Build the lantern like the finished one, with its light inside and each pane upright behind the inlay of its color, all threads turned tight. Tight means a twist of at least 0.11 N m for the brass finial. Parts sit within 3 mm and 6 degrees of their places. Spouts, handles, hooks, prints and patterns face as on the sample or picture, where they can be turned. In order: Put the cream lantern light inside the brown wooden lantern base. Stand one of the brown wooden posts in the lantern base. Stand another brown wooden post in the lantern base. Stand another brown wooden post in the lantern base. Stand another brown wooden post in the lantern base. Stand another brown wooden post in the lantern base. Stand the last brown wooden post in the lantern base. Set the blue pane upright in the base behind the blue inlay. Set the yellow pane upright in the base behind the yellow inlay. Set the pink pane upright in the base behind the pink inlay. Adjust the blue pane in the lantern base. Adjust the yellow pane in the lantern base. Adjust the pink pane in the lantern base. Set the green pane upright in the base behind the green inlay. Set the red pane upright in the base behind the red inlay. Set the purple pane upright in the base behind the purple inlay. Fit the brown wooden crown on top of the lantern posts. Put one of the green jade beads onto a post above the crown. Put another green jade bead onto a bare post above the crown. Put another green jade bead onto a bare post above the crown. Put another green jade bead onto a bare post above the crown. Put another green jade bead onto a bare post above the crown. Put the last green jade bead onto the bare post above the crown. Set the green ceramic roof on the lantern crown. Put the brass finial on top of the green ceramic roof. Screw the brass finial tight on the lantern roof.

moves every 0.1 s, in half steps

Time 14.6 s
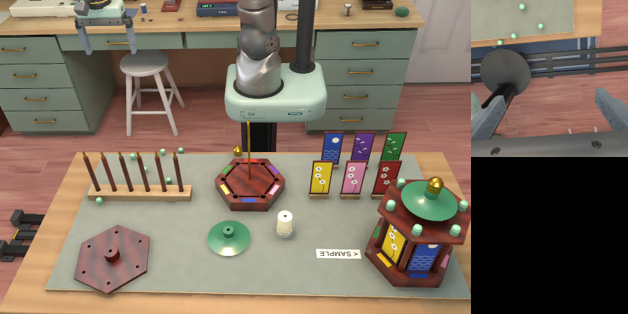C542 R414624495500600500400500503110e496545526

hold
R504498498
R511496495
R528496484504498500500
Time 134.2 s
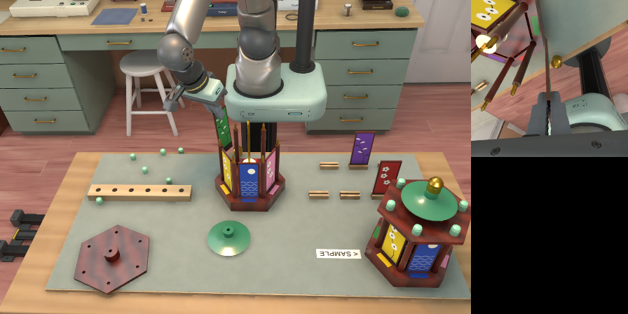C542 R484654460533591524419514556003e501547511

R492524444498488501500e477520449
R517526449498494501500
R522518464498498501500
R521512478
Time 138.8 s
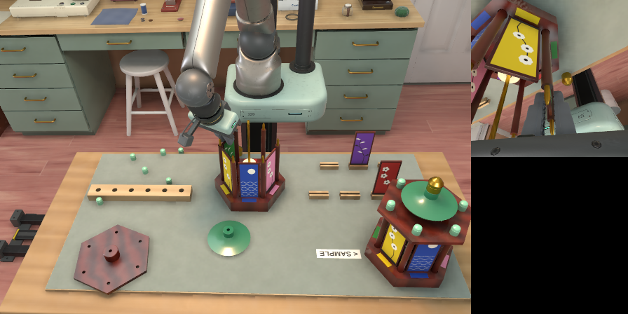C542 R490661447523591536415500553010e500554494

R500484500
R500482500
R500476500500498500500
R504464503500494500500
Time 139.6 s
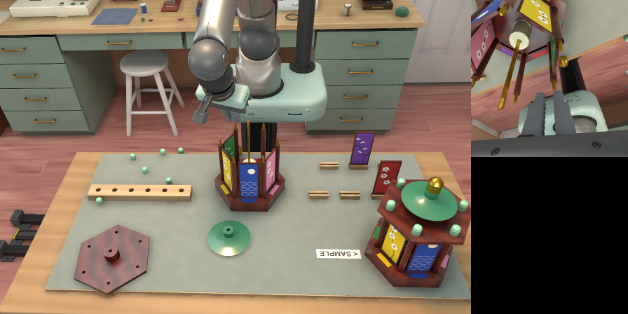C542 R496646449515591539406500535010e504549503

R551472517500464500503
R557482512503464501503
R560490508503464501500
R562498503500462500500
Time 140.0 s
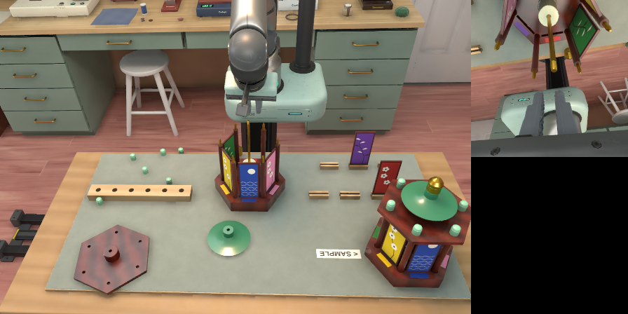C542 R509642452503590542400500508013e509548507

R563504500499462498503
R563508497500464500500
R562508494500464500500
R560510490500464500500
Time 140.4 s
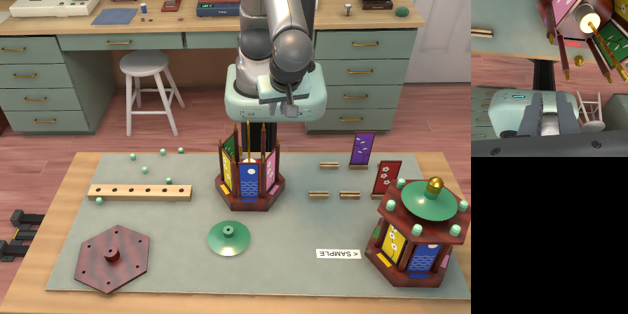C542 R523644451491591541402500479016e513548506

R559512488500464500504
R561512487500464500500
R560512486500464500500
R561514483500464500500
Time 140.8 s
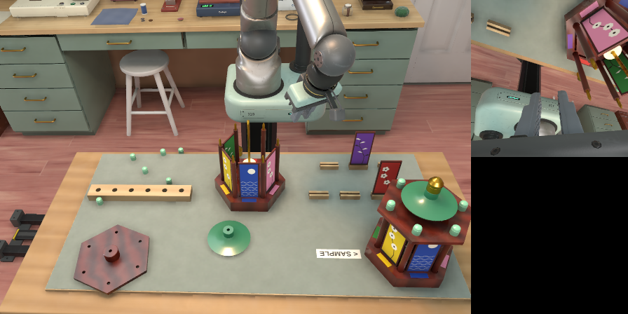C542 R536647448480590537412500453020e517550500

R560514481501464497500
R560512481499464498500
R559512479500464500503
R562512480500464500500
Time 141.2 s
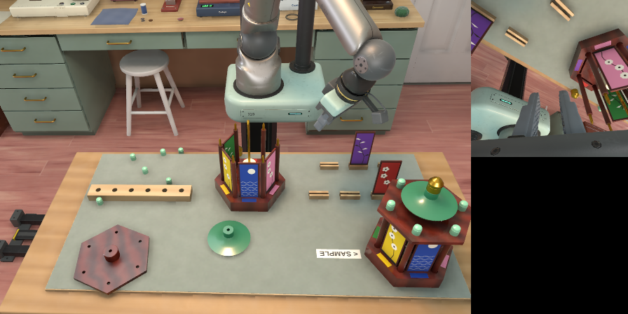C542 R549649443470590531428500430023e523554493

R561512478500464500500
R558512478500462500500
R560512477500462500500
R560510477499464498500
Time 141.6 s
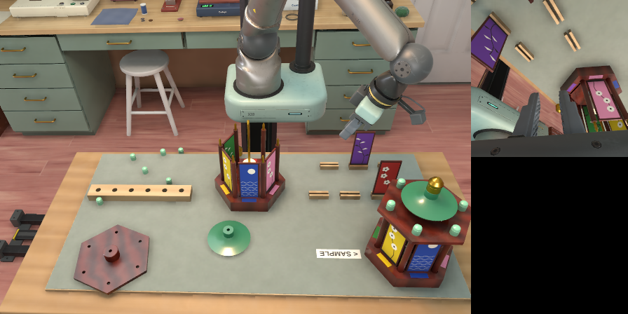C542 R563652438463590521451500413023e529558487

R560510477499464498500
R560512477498464501500
R562512476498464501500
R562514476500464500500
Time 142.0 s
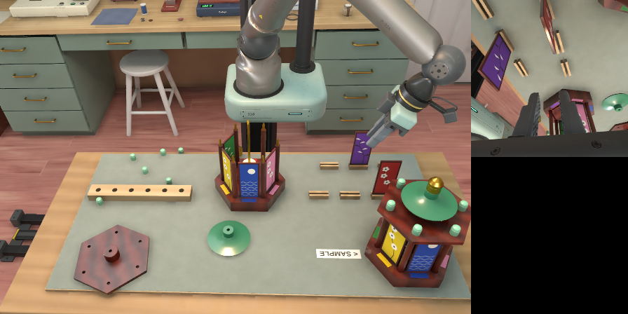C542 R576654433458590510477500403023e537564482

R560518477500466500500
R555526481500472500500
R546530484499478498500
R529528487499488498500
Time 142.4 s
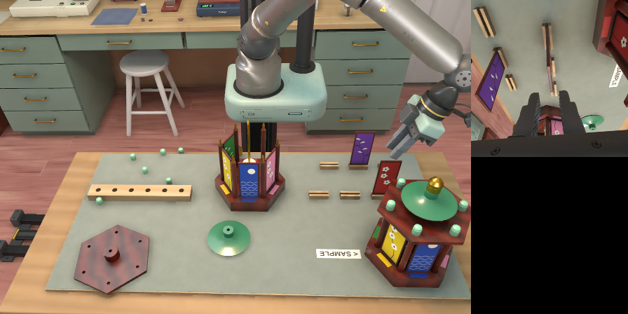C542 R587660429457590502496500400023e545571477

R515520495
R506512499
hold
hold
hold
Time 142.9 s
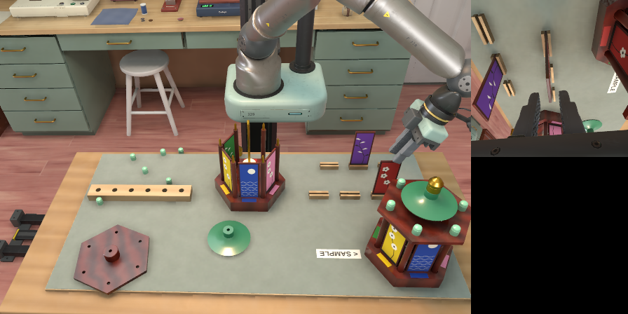C542 R589662428458591501497500400023e546573476

R498508501
R498518501
R498528501
R500534500500498500500
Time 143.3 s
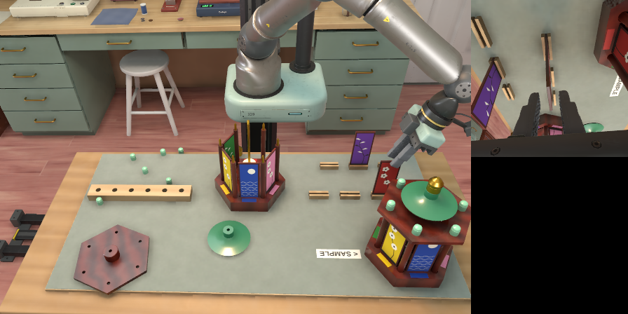C542 R588667429458591501497500400023e547574475

R500528500
R500516500
R500506500
hold
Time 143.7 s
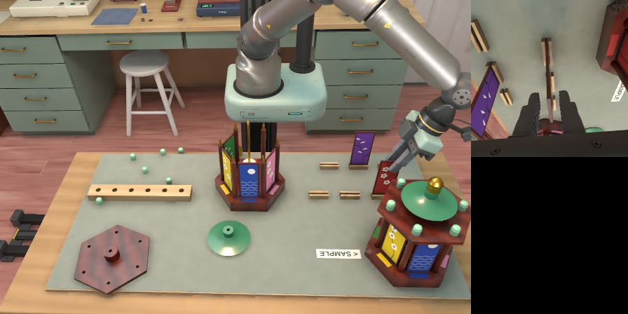C542 R588670429458591501497500400023e548575474

R500500500500500500477
hold
hold
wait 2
R500494500
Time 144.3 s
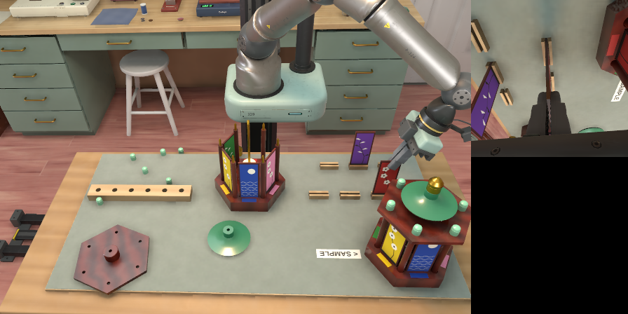C542 R588670429458591501497500400003e548575474

R500484500
R498472501
R497460504
R490446512
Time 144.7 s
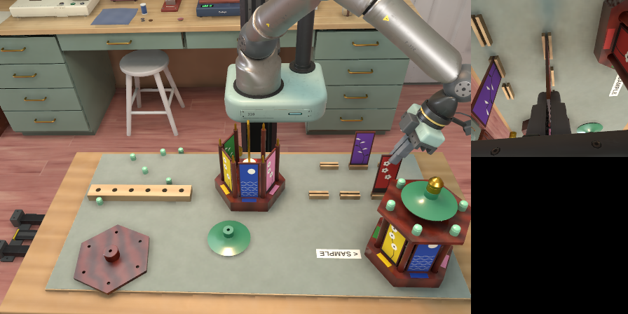C542 R588664429458591501497500400003e546573476

R478436522497500499500
R460432536
R445434546497500499500
R432444552496502500500
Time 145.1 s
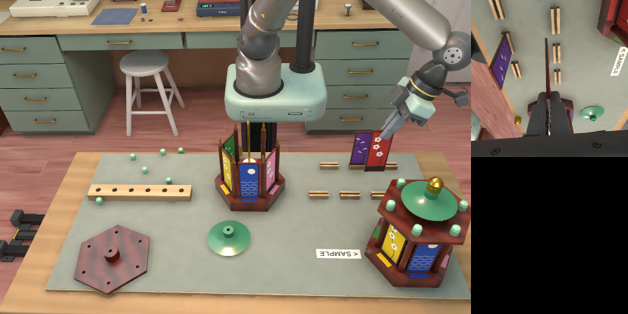C542 R580650436459591499498498400003e538561487

R422454555495502498500
R415466554
R410474552497500499500
R408482548496500500500
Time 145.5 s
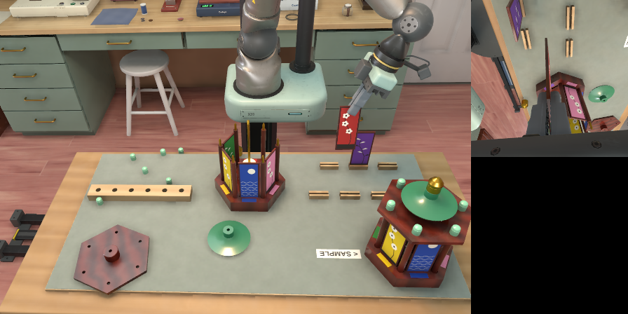C542 R562642448460592496497494400003e526549506

R404490546496500500500
R401498543497500499500
R400504541497500499500
R401510539496502500500
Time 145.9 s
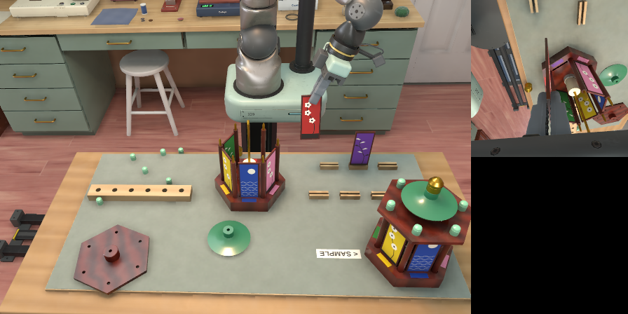C542 R540641458461592493497491400003e518543527

R401516534496502500500
R402524527496500500500
R403532522496500500500
R409542510496500500500
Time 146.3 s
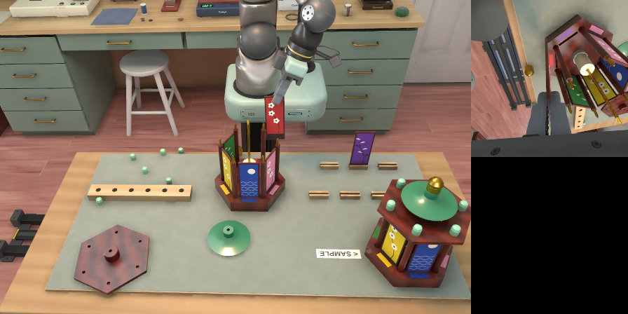C542 R518647464461592490496487401003e515543541

R418548497497500499500
R441550480497500499500
R463546471
R482532473
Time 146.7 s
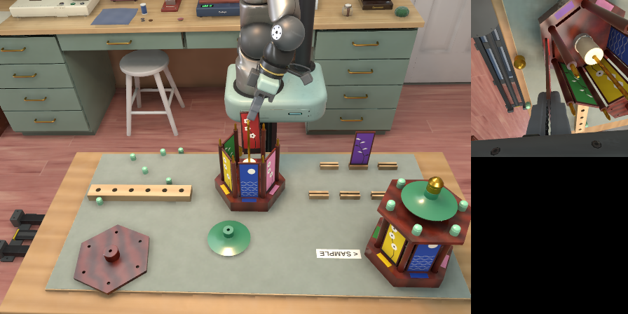C542 R504657461462592488496486401003e514543534

R494518479
hold
hold
hold
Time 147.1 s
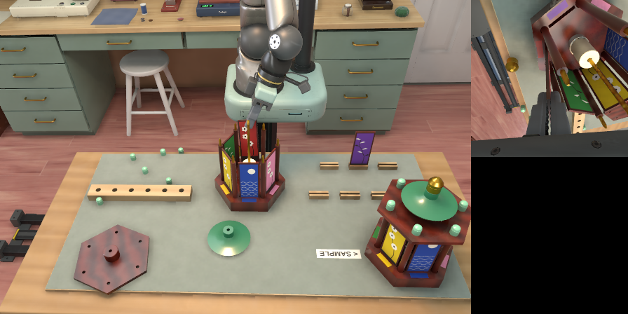C542 R503660458462592488496485401003e514543530

hold
R498504501498500496500
R496508502499500494500
R498508501500500496500
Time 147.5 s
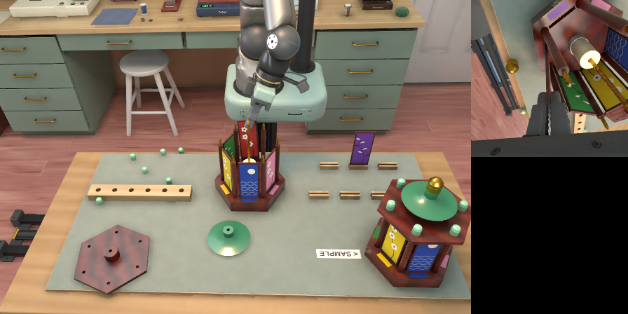C542 R503660459464592487496485401003e514543530

R503510501501500497500
R503506496
R498504492
R493502495
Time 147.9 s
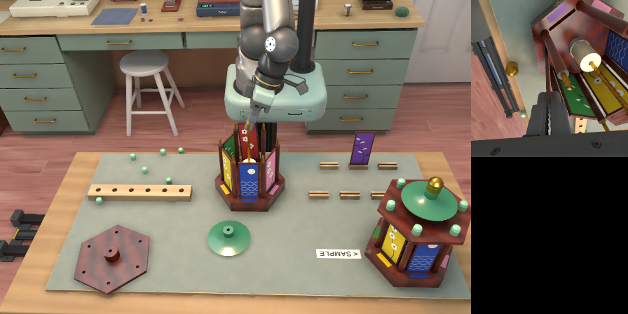C542 R503662458465593488496486401003e514543528

R492502497
R502502495502500508500
R512504492506500517500
R512504489511500512500
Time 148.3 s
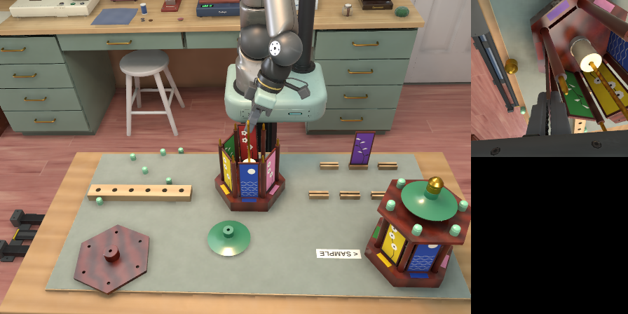C542 R503662457459591491496489401003e514544523

R505504488513500504500
R504506487513500500500
R504508487512500501500
R501508493507500501500
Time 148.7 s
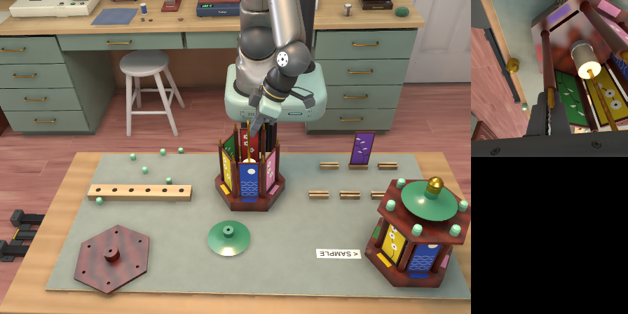C542 R504664454457590501496499400003e514545515

R499508498
R500504500
hold
hold
